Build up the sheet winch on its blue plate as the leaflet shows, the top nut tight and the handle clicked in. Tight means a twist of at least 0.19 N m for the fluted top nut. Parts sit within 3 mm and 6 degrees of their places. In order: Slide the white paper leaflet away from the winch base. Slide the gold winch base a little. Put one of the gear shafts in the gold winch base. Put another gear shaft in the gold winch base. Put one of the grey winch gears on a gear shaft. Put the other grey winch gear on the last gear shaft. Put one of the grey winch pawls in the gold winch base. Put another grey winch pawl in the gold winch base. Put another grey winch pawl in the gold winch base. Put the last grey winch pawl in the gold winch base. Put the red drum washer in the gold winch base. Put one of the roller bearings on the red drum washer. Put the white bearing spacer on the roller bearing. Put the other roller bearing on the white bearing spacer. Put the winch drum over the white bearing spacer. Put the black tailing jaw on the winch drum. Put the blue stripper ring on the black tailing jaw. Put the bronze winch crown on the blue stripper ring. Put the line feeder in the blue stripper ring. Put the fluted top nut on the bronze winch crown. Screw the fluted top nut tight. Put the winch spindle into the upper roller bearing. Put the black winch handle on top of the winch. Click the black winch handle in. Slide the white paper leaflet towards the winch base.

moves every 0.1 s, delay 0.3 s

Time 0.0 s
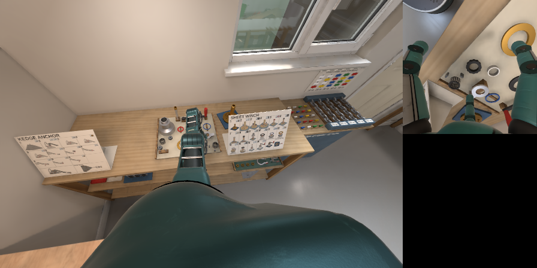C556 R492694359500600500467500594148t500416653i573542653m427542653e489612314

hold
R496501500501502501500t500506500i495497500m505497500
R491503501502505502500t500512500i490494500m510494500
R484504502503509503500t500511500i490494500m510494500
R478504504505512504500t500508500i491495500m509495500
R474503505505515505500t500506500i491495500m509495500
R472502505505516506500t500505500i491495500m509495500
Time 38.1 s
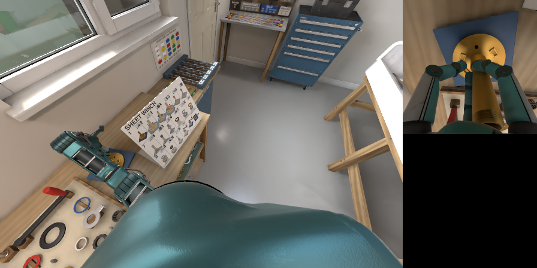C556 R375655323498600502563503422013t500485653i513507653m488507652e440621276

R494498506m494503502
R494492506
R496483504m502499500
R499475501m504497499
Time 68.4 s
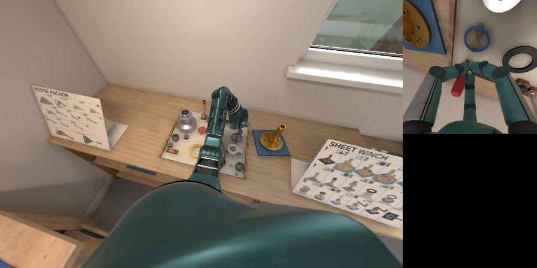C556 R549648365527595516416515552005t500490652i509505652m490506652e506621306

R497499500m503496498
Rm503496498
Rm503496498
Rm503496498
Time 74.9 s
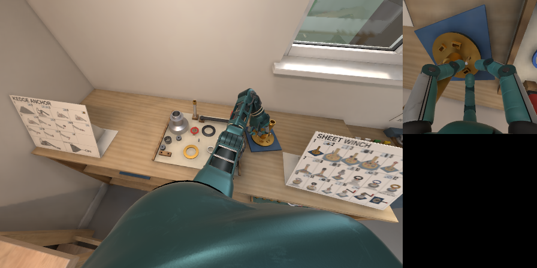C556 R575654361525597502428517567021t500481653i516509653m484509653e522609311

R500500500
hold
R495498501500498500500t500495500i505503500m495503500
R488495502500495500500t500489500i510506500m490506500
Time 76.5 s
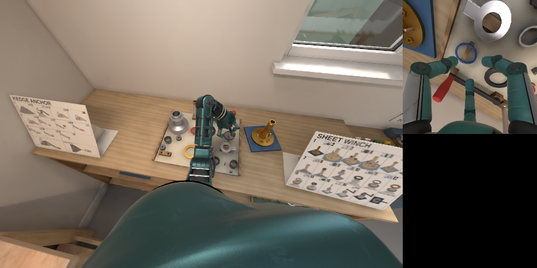C556 R527649358523596515404521517048t500467653i528516653m472516653e494631296

R445507501499485503500
R445507500499485503500
R445508499499486503500
R445509498499487504500
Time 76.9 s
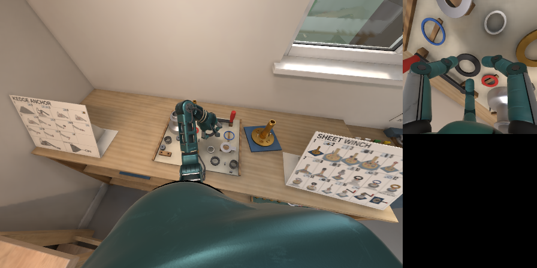C556 R504652359517597518402518496048t500467653i528516653m472516653e485634292

R446509496498487504500
R448509494498487504500
R454509494498488503500
R463509496498490503500
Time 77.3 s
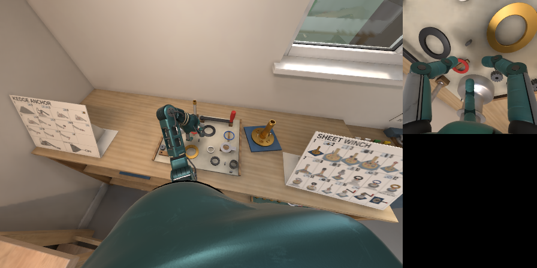C556 R481655358509598519404513477048t500467653i528516653m472516653e477634289

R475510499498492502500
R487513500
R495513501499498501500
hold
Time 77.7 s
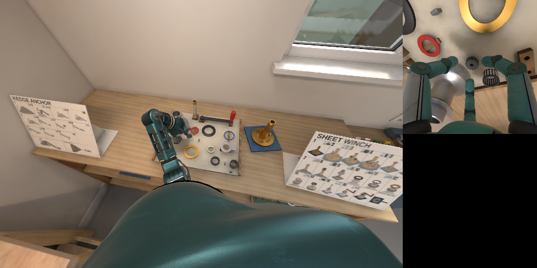C556 R465659356503598517408509462048t500467653i528516653m472516653e473634287

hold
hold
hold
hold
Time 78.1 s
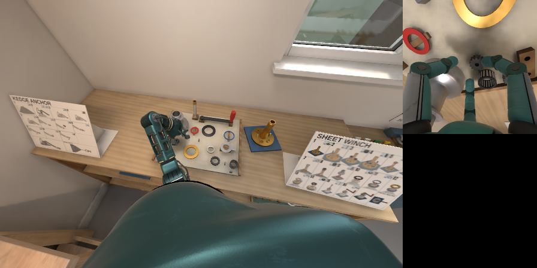C556 R463662356502599516408508461048t500467653i528516653m472516653e472635286

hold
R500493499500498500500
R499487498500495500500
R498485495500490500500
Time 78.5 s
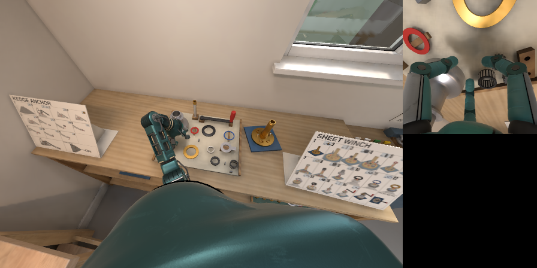C556 R463662356502599516408508461048t500467653i528516653m472516653e473635286

R497488493500486500500
R496492490500483500500
R494495489500481500500
R494498488500480500500
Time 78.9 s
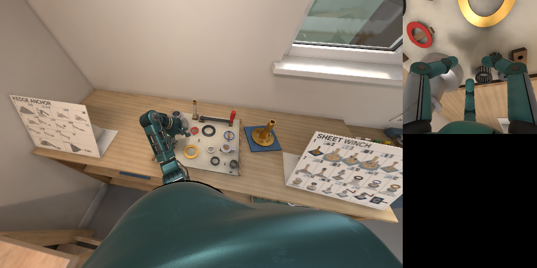C556 R463657355500599516414508449048t500467653i528516653m472516653e473635285

R495498488500480500500
R496500487500480500500
R496501488500480500500
R496502489501481500500
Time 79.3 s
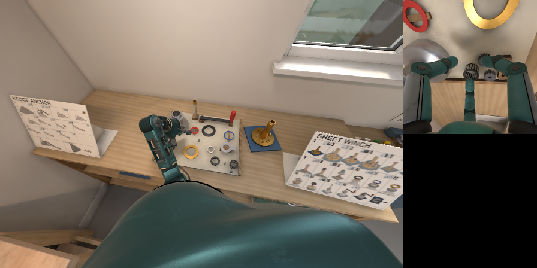C556 R460656350495599516432508428048t500467653i528516653m472516653e475638280

R497504490501481500500
R498507491500483500500
R499510493499486501500
R499513496499491501500
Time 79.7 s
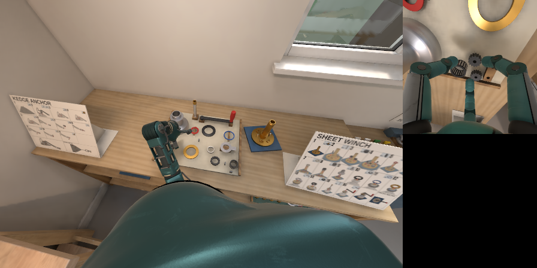C556 R458657345492599515454509412048t500467653i528516653m472516653e478642274

R500515498500495500500
R500511499500498500500
hold
hold
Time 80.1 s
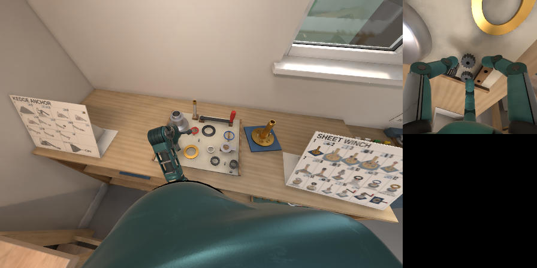C556 R458662343489599512468508406048t500467653i528516653m472516653e481644270

hold
Ri499499501
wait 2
Ri499499501
hold
Ri499499501
hold
Ri499499501
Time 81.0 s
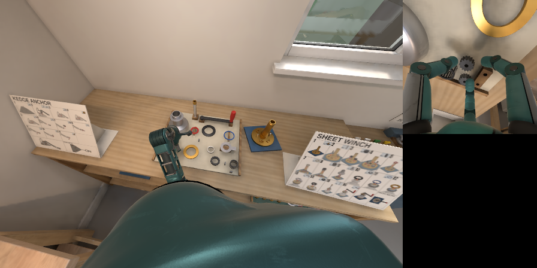C556 R458663343489599512468508406047t500467653i526515655m472516653e482644269

hold
Ri498499500
Ri498499500
Ri497499500
R500501500i493496499
R499506499i493496499
R499513499i493496498
R499516499i493496498
R500514500
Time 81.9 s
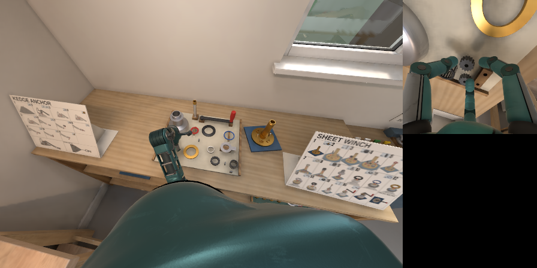C556 R458663343489599512468508406043t500467653i521512655m472516653e482644269

R500509500
hold
hold
Ri499499500
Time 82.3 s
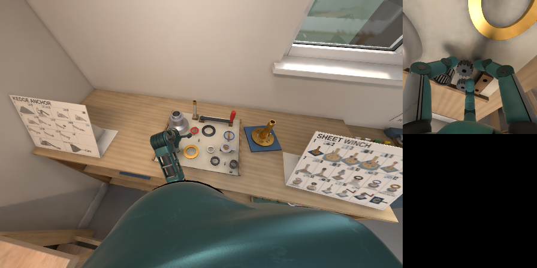C556 R458669343489599512468508406037t500467653i513508653m472516653e483645266

Rt500507500m505497501
Rm504498501
Rm505497501
Rt500503500m506497500
Rt500503499i501500500m506496499
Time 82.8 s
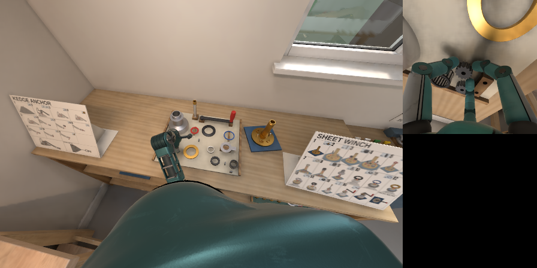C556 R458669343489599512468508406030t500472653i512507652m475515653e483645266

Rt500504499m507496498
hold
Rt500505498
Rt500506498
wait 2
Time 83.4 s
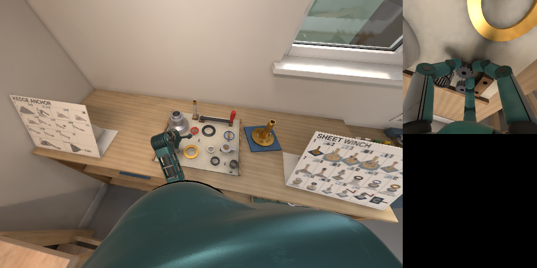C556 R458669343489599512468508406028t500474653i512507652m477513654e483645266

R501490500
R503481501500502500500
R510478503500506500500
R518482505500510500500
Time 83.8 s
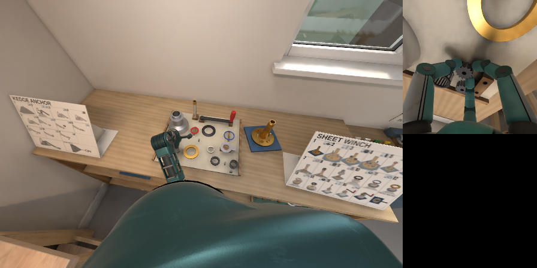C556 R458668343489599512468508406027t500475653i512507652m477513654e483645267

R528486509500514500500
R536489513499518499500
R542491516499520499500
R544492516499520499500
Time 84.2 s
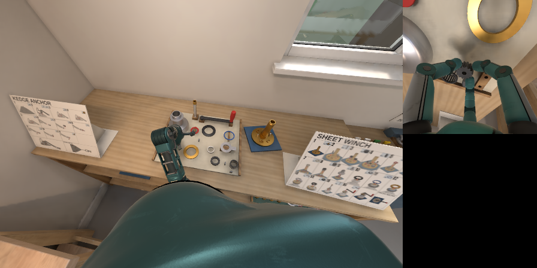C556 R465660345490599514456508410027t500475653i512507652m477513654e482643271

R546492515500520499500
R548491513500520499500
R549491512499520499500
R549492510499520499500
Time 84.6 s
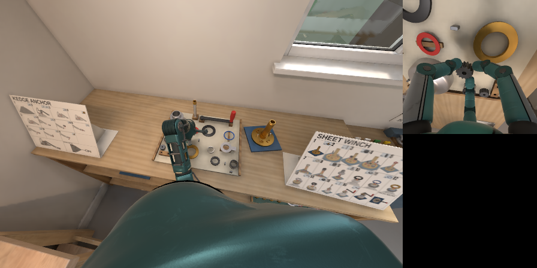C556 R483657351495599515433508426027t500475653i512507652m477513654e485641278

R550492508500521499500
R550492506500521499500
R550493505500520499500
R550493504500520499500
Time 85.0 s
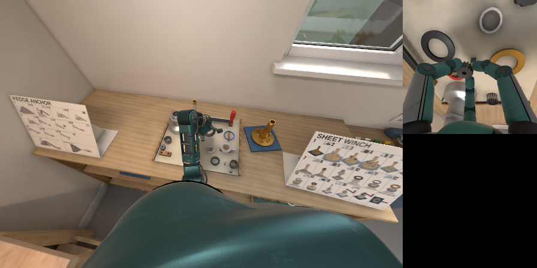C556 R503654355500599514414507449027t500475653i512507652m477513654e491638285

R550493502500520499500
R550493501500520499500
R550494501500520499500
R550494502500520499500
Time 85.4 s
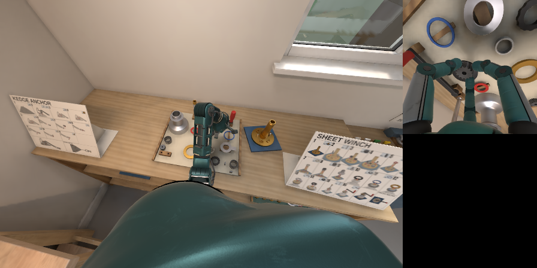C556 R524651357505599513403508476027t500475653i512507652m477513654e498634292

R549495502501520500500
R549497503501520500500
R549498503501520499500
R549499503501520499500
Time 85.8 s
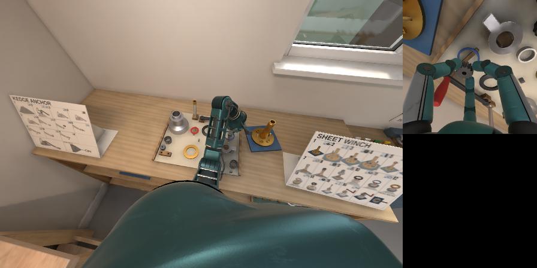C556 R545649357508599512400508504027t500475653i512507652m477513654e508628298

R546501503502519499500
R542503503502516499500
R533508502501510499500
R525512501501505499500
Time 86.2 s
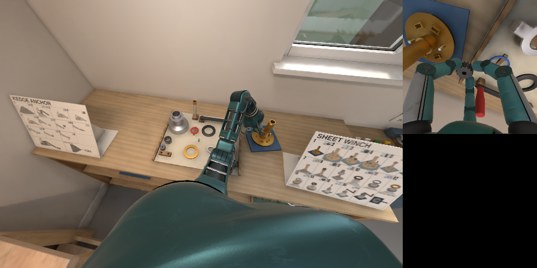C556 R565649358512599510406508532027t500475653i512507652m477513654e518620303

R517515500
R511515500
R505510500500500500500
hold
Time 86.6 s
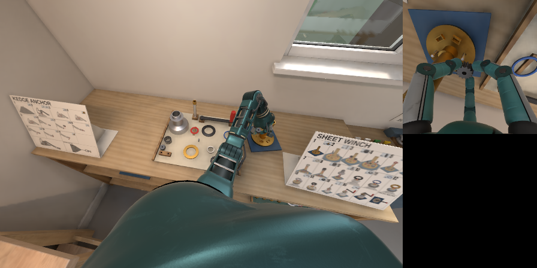C556 R577653359513599510409508541027t500475653i512507652m477513654e524616304

hold
hold
hold
R500500500
R500502500
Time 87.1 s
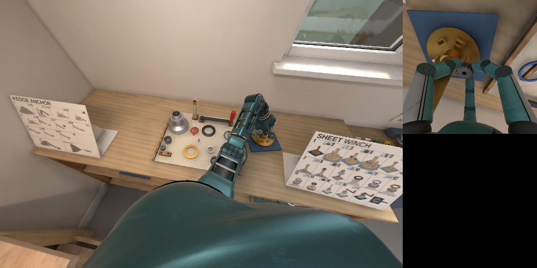C556 R578656359513599510409508541027t500475653i512507652m477513654e524616304

R500504500501500499500
R500506500
R500506500501500499500
R500506500
R500506500
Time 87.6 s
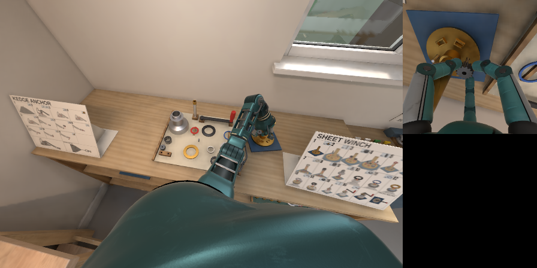C556 R578657359514598511409508541027t500475653i512507652m477513654e524617303

R500505500
R500505500
R500505500
R500506500
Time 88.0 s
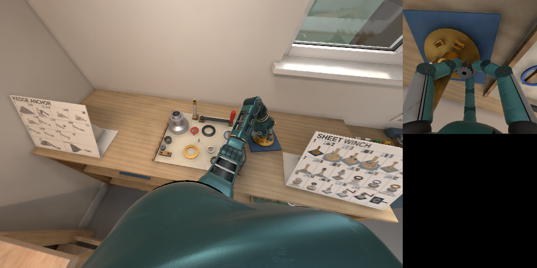C556 R578660359514598511409509541027t500475653i512507652m477513654e524618303

R500506500
R500506500
R500505500
R500505500
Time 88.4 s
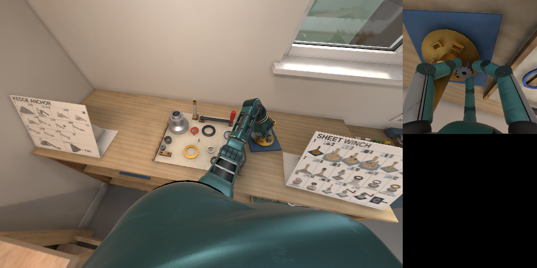C556 R578662359514598511409509541027t500475653i512507652m477513654e523618302

R500505500
R500504500
hold
hold
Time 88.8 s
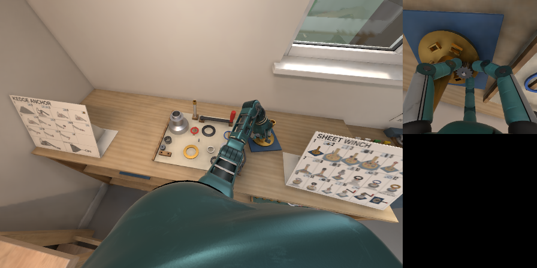C556 R578665359514598511409509541027t500475653i512507652m477513654e523618302

hold
Rt500499500m504498499
Rt500499500m501500500
Ri501500500m499500500
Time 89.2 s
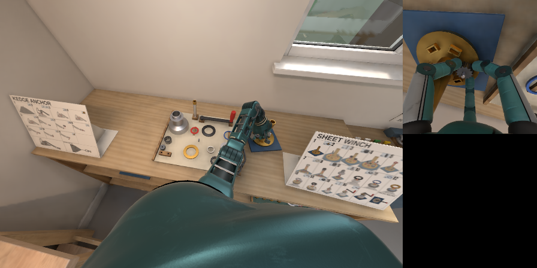C556 R578666359514598511409508541027t500475653i512507652m477513654e523618302

Rt500500499i502501500m498501500
Rt500499500i503501500m498501500
Rt500498500i503502500m498501500
Rt500494500i509505500m496503499
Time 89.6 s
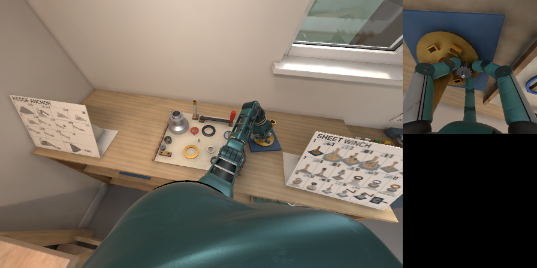C556 R578666359514598511409509541030t500473653i512507652m476514655e523618302

Rt500495500i512507500m498501499
Rt500499500m499500499
Rt500502500i509505501m501500499
Ri504502500
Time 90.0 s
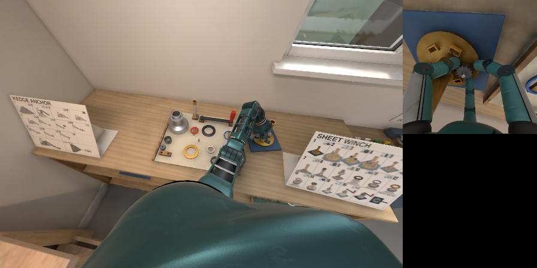C556 R578665359514598511409509541039t500469653i518510652m473516654e523618302

Ri501500500
hold
hold
R499497500
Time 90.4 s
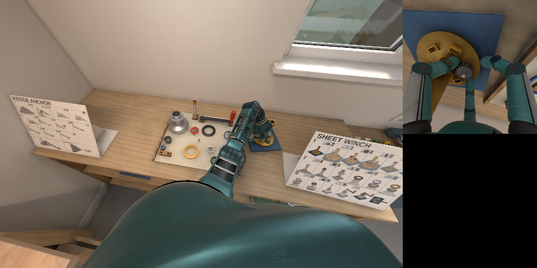C556 R578665359514598511409509541045t500470653i527516652m473515653e523618302

R498489500
R494481499
R488476499
R484476498499500500500
R487478497496499500500
R494480496493498501500
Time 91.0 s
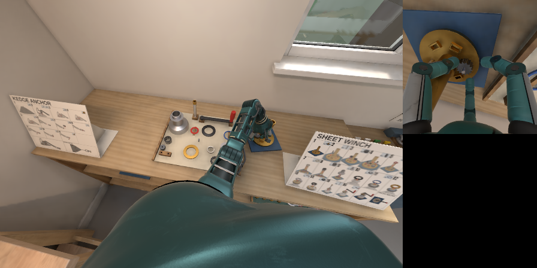C556 R577660359514598511409509541045t500470653i527515652m473515653e522619302

R499480495489496502500
R502481493488496502500
R502483493490497501500
R502488494493498501500
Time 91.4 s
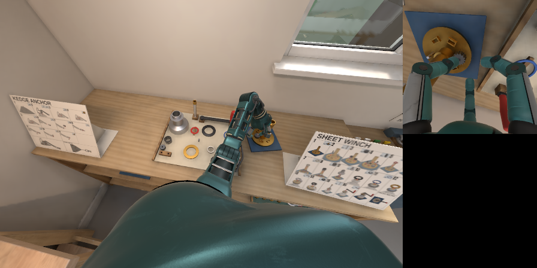C556 R573651357514599505409511539045t500470653i527515652m473515653e522616306

R501493497
hold
hold
hold
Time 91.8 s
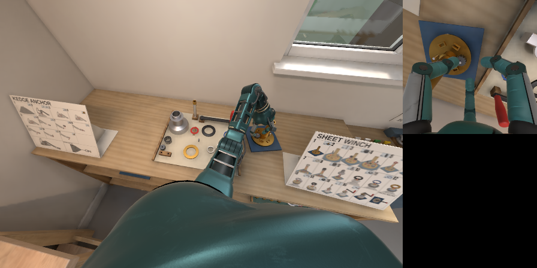C556 R573645355512599493407513533045t500470653i527515652m473515653e523612308

R500500500 B499500504
B497500514
B495500527
R499500500 B493500539
B491500549
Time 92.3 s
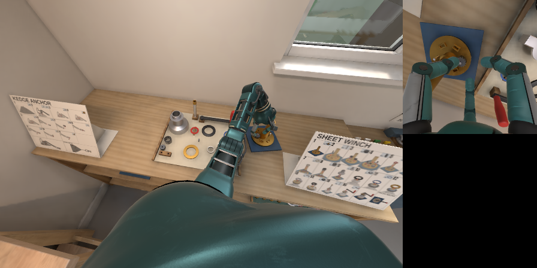C556 R573645354512599493407513533045t500470653i527515652m473515653e523611308

R498500500 B490499558
B488499567
B487499573
B486499578
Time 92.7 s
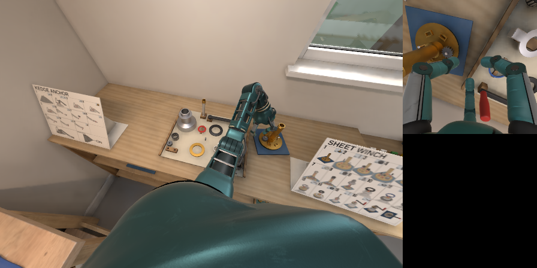C556 R573645355512599493407513533045t500470653i527515652m473515653e521612308

R500499500500499500500 B485499581
B484499583
B485499582
B486499580
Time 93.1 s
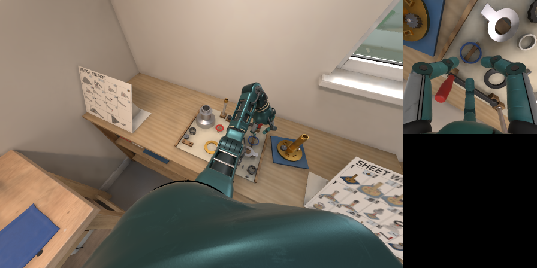C556 R573645355512599493407514533045t500470653i527515652m473515653e521612308

B486499575
B487499569
B489499562
B491499553
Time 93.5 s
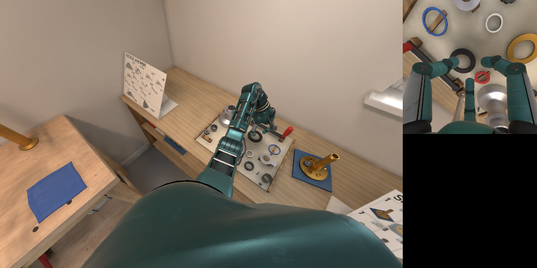C556 R573645355512599493406514532045t500470653i527515652m473515653e521612308

B492499542
R501501500 B494500530
R501501499500501500500 B496500519
R501500499 B499500510
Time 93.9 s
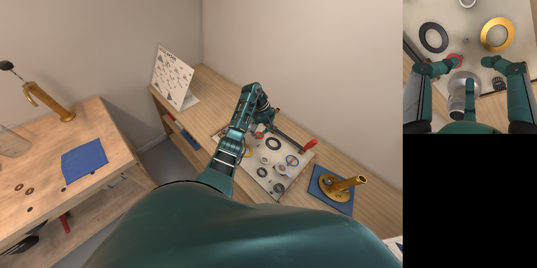C556 R573645355512599493406514532045t500470653i527515652m473515653e522612308

R501500500 B500500513
B500500528
R499500501 B500500547
B500500560
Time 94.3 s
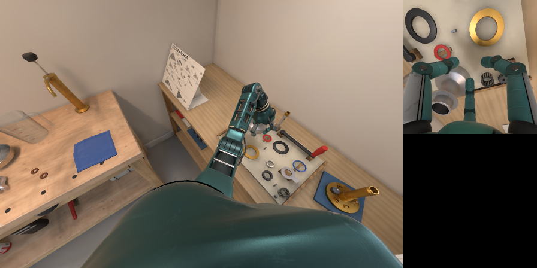C556 R573645355512599493407514533045t500470653i527515652m473515653e522612309

R497499500 B500500564
B500500560
R500500500 B500500550
B500500534
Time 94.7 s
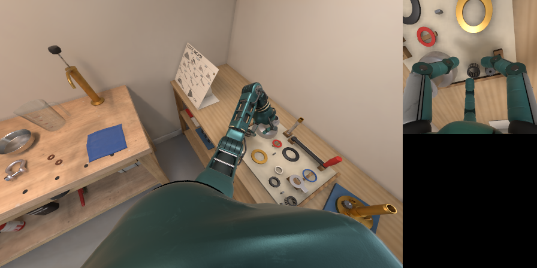C556 R573645355512599493407514533045t500470653i527515652m473515653e521612309

R502500499
hold
R502500499
hold
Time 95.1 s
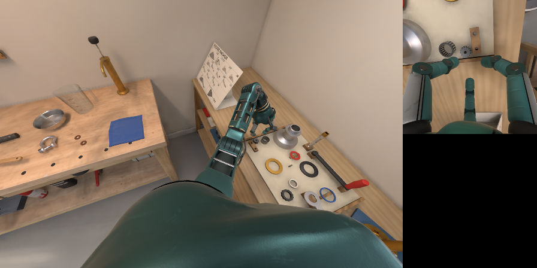C556 R573645355512599492407514533045t500470653i527515652m473515653e523612308

hold
hold
R500501500
R500506500e500506500
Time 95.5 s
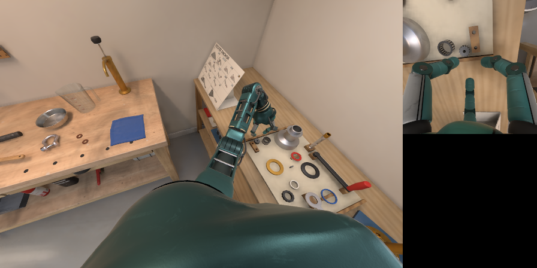C556 R573645354512599493407514533045t500470653i527515652m473515653e523612308

R500514500e500514500
R500522500e500521500
R500526500e500524499
R500527500e499525499
